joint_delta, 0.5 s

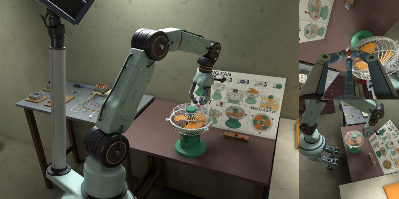R joints 7 20 80 5 76 159, 496 -43 199, -12 8 -99, -97 -22 10, 14, tips 0 -15 146, 12 8 146, -14 8 146. Torso joints 130. Base. Camera -505 -633 797, 66 60 -45, 65 -76 -5

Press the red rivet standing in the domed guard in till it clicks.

R474461540451447541502t500500500i502501500m500501500 B500500500
